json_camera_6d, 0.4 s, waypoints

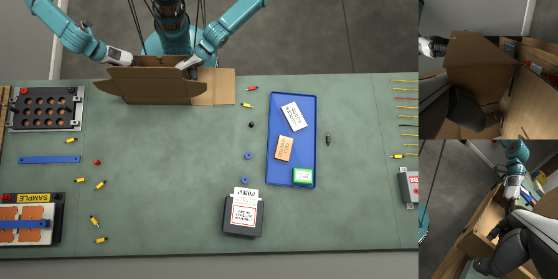R -294 -251 1047, -6 24 97, 99 10 4, 21, tips 15 24 124, 15 75 125, 7 44 70. L -86 -180 1064, -2 87 49, 100 1 3, 0, tips 15 -34 124, 21 -49 125, 5 -50 124. Base. Camera 1007, 0 -24 -97
{"right": {"position": [-0.294, -0.251, 1.047], "rotation": [0.085, -0.965, 0.249, 0.995, 0.097, 0.037], "gripper": 0.021, "thumb": [0.015, 0.024, 0.124], "index": [0.015, 0.075, 0.125], "middle": [0.007, 0.044, 0.070]}, "left": {"position": [-0.086, -0.180, 1.064], "rotation": [-0.021, -0.491, 0.871, 1.000, 0.007, 0.028], "gripper": 0.000, "thumb": [0.015, -0.034, 0.124], "index": [0.021, -0.049, 0.125], "middle": [0.005, -0.050, 0.124]}, "base": [0.000, 0.000, 0.000]}

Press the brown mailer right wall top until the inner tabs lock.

{"right": {"position": [-0.295, -0.249, 1.052], "rotation": [0.086, -0.967, 0.241, 0.994, 0.099, 0.043], "gripper": 0.016, "thumb": [0.015, 0.029, 0.124], "index": [0.014, 0.075, 0.125], "middle": [0.006, 0.044, 0.075]}, "left": {"position": [-0.086, -0.179, 1.075], "rotation": [-0.014, -0.496, 0.868, 1.000, 0.011, 0.023], "gripper": 0.000, "thumb": [0.016, -0.045, 0.121], "index": [0.021, -0.044, 0.123], "middle": [0.005, -0.050, 0.124]}, "base": [0.000, 0.000, 0.000]}
